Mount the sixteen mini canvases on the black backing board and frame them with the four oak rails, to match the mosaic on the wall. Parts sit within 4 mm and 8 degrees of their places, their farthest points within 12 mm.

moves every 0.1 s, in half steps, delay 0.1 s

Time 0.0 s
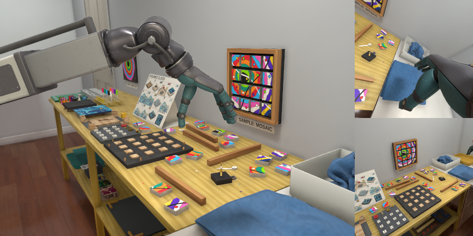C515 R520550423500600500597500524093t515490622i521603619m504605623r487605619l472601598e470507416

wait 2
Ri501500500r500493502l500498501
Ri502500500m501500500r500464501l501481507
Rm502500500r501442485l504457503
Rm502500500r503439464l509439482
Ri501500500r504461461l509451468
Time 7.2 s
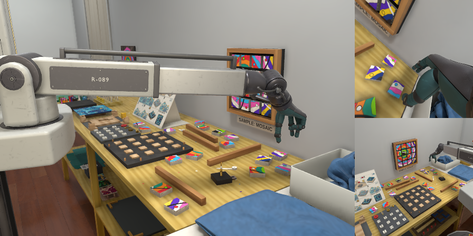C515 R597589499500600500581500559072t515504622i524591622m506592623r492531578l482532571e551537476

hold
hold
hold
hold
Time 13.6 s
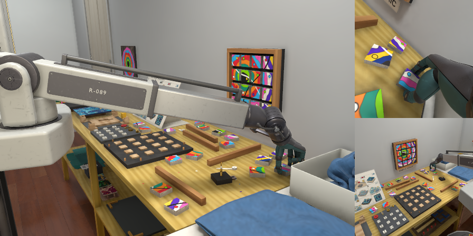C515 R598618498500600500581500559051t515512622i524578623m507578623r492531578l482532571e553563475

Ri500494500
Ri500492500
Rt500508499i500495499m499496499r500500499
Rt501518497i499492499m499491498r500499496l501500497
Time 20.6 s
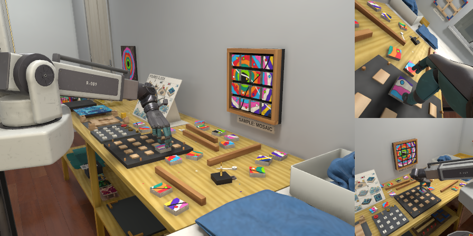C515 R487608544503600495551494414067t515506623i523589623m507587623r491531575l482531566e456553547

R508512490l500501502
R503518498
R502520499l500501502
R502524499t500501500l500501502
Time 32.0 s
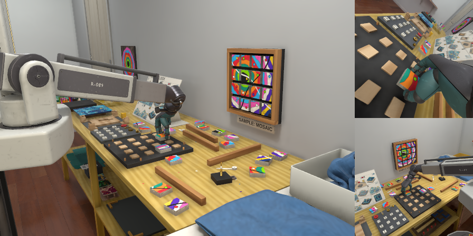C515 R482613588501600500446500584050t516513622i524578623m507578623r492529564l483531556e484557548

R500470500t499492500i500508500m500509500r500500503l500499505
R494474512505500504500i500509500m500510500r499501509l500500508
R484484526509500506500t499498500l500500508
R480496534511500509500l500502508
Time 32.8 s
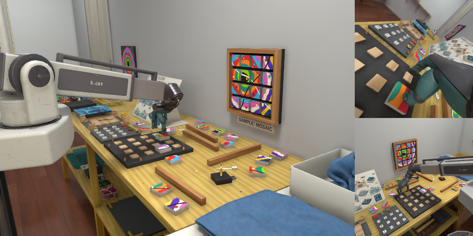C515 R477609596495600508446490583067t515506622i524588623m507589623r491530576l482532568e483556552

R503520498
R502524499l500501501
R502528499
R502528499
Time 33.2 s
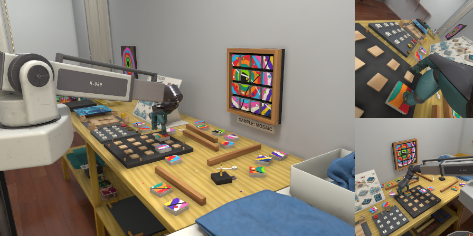C515 R477610596496600507446491584066t514508621i524588623m507589623r491531578l482532570e483557552

Rt501498501
Rl501500501
Rt501497502
R501520502t501498502i500501500m500498500
R502496499t500498501i500499500m499500500
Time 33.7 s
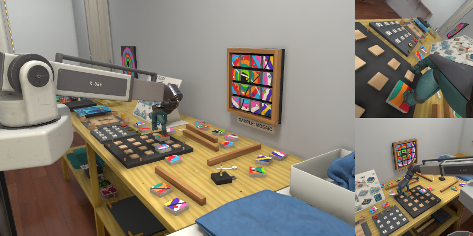C515 R477610596496600506446493584064t515509621i524588623m507589623r491531578l482532570e482557553

R507468493506504505500t500505500m499496499r500500498l500500499
R533450470505514504500t501515499i499493501m500492499r500499496l501499497
R559450444503524500500t501521497i499490501m500488498l502499496
R578470430500528500500t500496500i500500499m500502500r500500501l500500501
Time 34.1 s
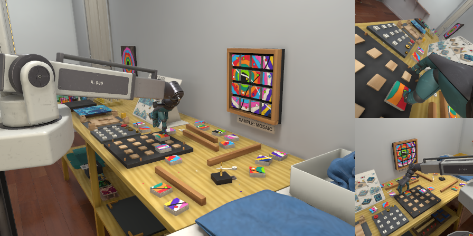C515 R482603592496600508452491587052t515517622i523584623m506583622r492531576l482532569e485550544

R587490429499530498500t499488501
R590498429499530498500
R589500428497530500500l500501502
R590500429497530500500
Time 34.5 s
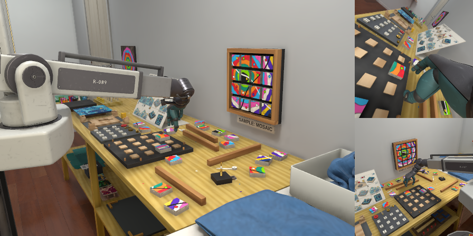C515 R500601577498600508472491596061t515510622i523586623m506586623r492531578l482532570e495549529

R590500429496528498500
R590500429496528498500
R591500431497530500500
R592500433497530500500
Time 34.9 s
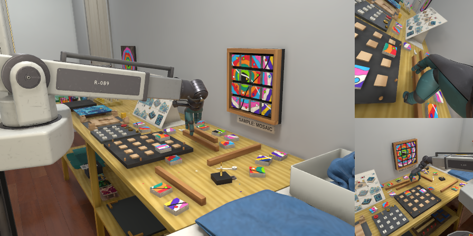C515 R517601564499600507491493599063t515509622i524586623m506586623r492531579l482532571e503548519

R593500434497528500500
R594500436496528498500
R596500438496530498500
R597502439497530500500
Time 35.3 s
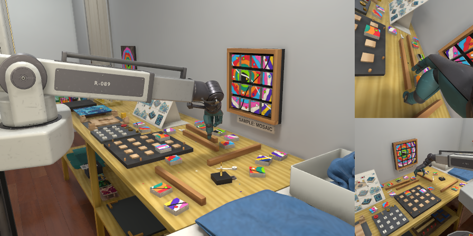C515 R539601548501600505515495599063t515509622i524586623m506586623r492531579l482532571e517548505

R599502443497530500500
R601500446496532501500
R603500452496534501500
R605500458497534500500
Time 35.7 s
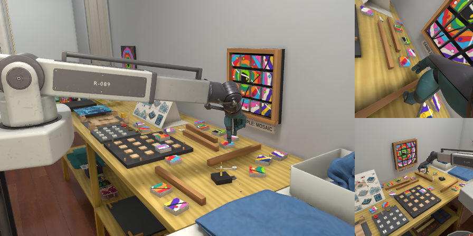C515 R558601537501600503535497594063t515509622i524586623m506586623r492531579l482532571e528548499

R607500464497536500500
R609500474497538500500
R608504487497536500500
R599518506497530500500
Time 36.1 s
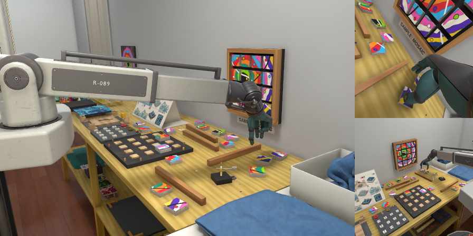C515 R580601529500600501558499581063t515509622i524586623m506586623r492531579l482532571e543548496

R585534516497520500500
R556542517499510498500
R529542514
R510528508
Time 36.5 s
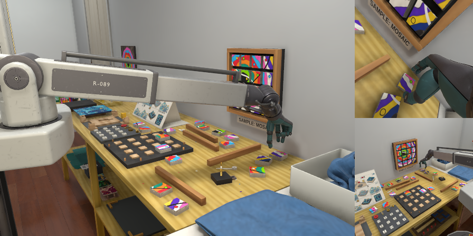C515 R598607531499600500571500571063t515509622i524586623m506586623r492531579l482532571e557553501

hold
hold
hold
hold
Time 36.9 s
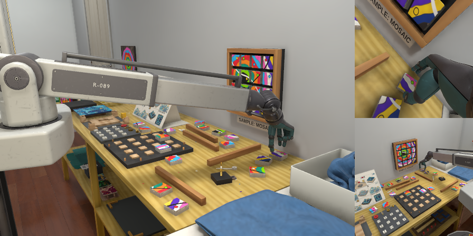C515 R599611532500600500571500571063t515509622i524586623m506586623r492531579l482532571e558557502

hold
R499498498
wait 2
R500500500
hold
R500502500
R500512497
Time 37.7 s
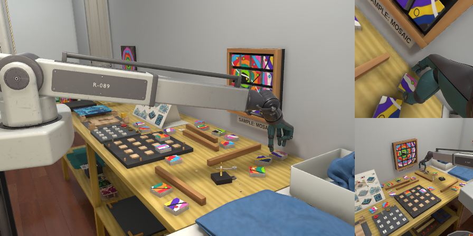C515 R599610532500600500571500571063t515509622i524586623m506586623r492531579l482532571e558556502

R500522497
R500528497
R500528497
R502520499
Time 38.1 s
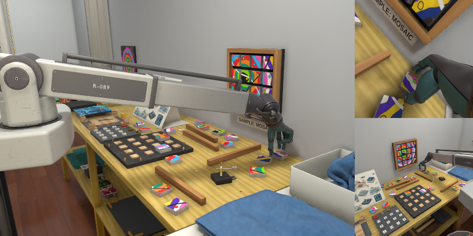C515 R599614532500600500571500571063t515509622i524586623m506586623r492531579l482532571e558560502

R502512499
R500506500
hold
hold
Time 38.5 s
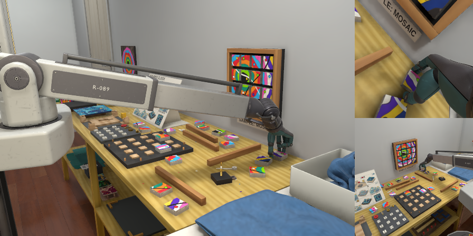C515 R599618532500600500571500571063t515509622i524586623m506586623r492531579l482532571e558563502

hold
Rt500504500i500501500m500497500
Rt500506500i500499500m500495500
Rt500505500
Ri500498500m500495500
Ri500498500m500495500
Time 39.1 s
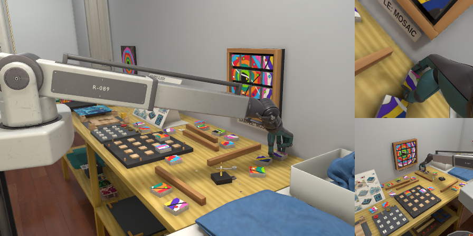C515 R599618532500600500571500571056t515513622i523586623m506582623r492531579l482532571e558563502

Rt500501500i500498500m500495500
Rt500502500i500498500m500495500
Rt500498500i500498500m500501500
hold
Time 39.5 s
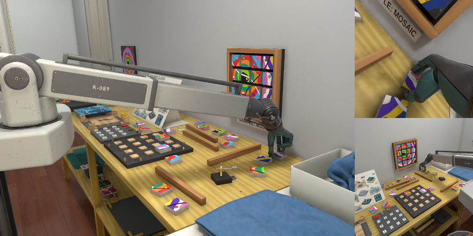C515 R599618532500600500571500571052t515514622i523583623m506578623r492531579l482532571e558563502

Ri500498500
hold
hold
Ri500499500
Ri500499500
hold
Ri500499500
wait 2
Rt501505500i500502500m500498500r500500499
Rt501515498i500497500m500493499r500499496l501499498
